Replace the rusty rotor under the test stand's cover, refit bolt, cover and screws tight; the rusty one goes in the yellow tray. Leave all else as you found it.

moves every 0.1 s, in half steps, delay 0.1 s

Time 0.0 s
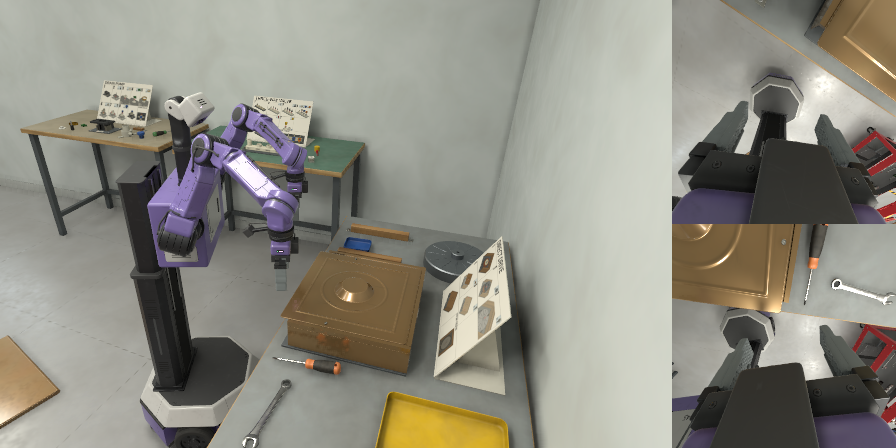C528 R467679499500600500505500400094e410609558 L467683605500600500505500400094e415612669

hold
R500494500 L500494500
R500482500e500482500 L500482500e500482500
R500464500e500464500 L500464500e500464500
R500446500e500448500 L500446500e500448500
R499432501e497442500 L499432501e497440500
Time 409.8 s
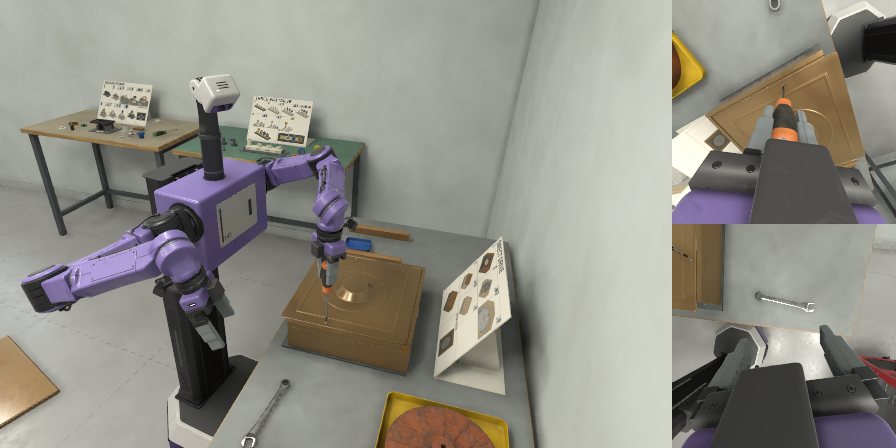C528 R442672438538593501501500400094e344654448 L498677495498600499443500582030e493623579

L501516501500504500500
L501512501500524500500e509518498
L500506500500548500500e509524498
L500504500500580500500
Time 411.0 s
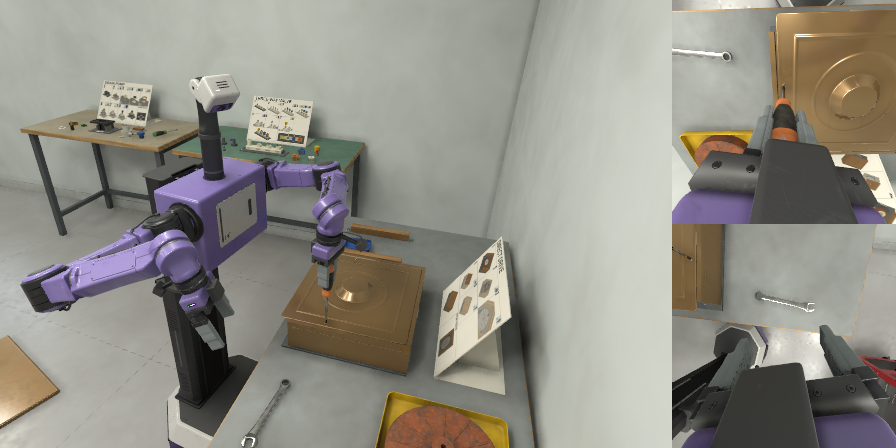C528 R442672438538593501501500400094e344654448 L498679495498600502554500584030e497634578

hold
hold
hold
hold
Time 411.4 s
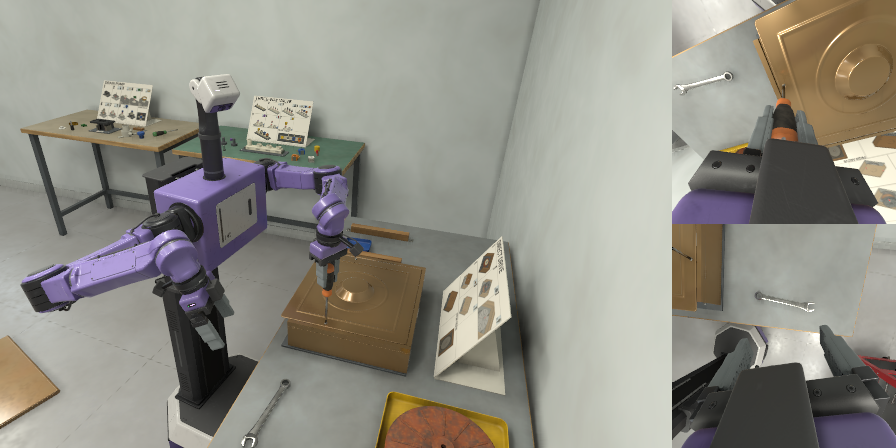C528 R442672438538593501501500400094e344654448 L498679495498600502573500568030e497637577

hold
L500496500
L500486500
L499470501
L499456501
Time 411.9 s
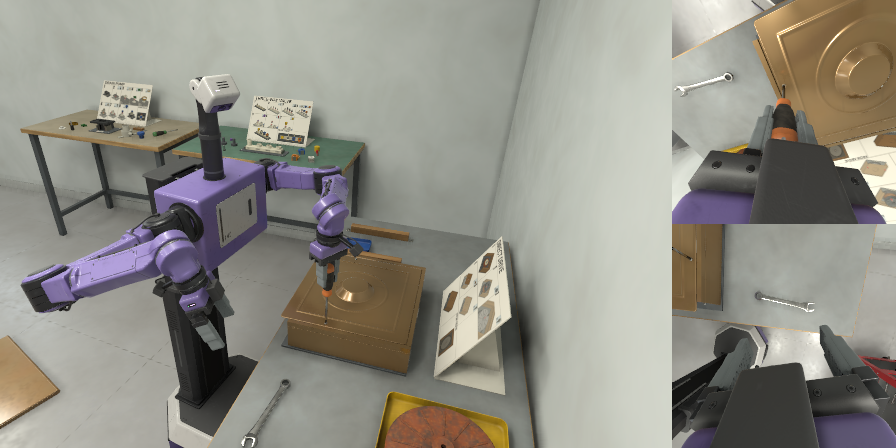C528 R442672438538593501501500400094e344654448 L499679495498600502574500567030e497637577

L498450504500496497500
L498444507503482494500
L497444514506458492500
L499470517514436492500
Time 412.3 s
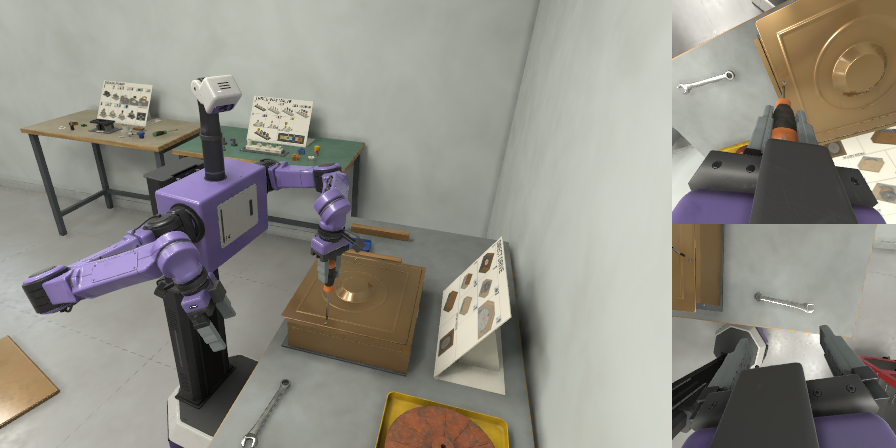C528 R442672437537593501501500400094e344654448 L499673495499600503573499568030e496633577

L508472517519414494500e468454486
R507502499500500500461 L509470522521398494500e463452480
R511498512499496499500 L504470531524388494500e463456483
R519492526499488496500 L502472541527384497500e466460490
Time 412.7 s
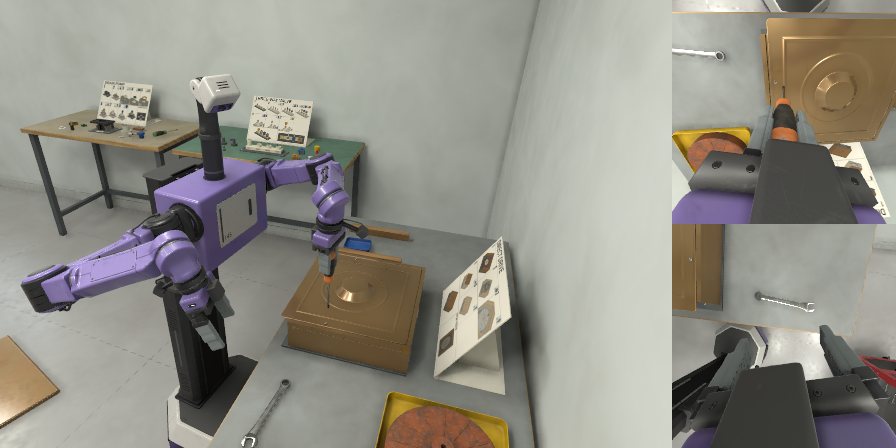C528 R442673438537593501501500400092e344654448 L499669498499599511540490591030e491626575

R537486550500478492500 L504480548527384503500e480468496
R562482571503468489500 L508488550527382505500e494474511
R584476594503458486500 L509494551527382508500
R598470613505448482500 L509496554525382512500
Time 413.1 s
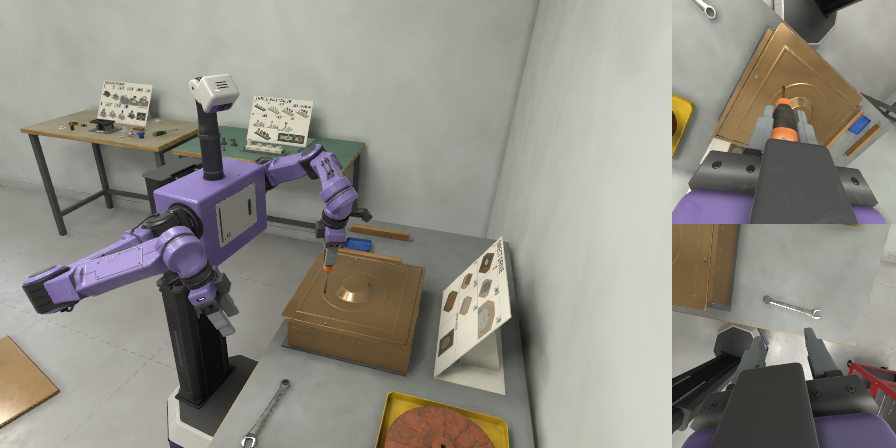C528 R446671444540591504510500401055e347653446 L499665505489597522479476595030e488620574

R604466625507444480500 L506496554523382517500
R606466631508442479500 L505496553520382519500
R608466632509442481500 L505498550516382523500
R609466634511440479500 L507498546512382527500e542474605
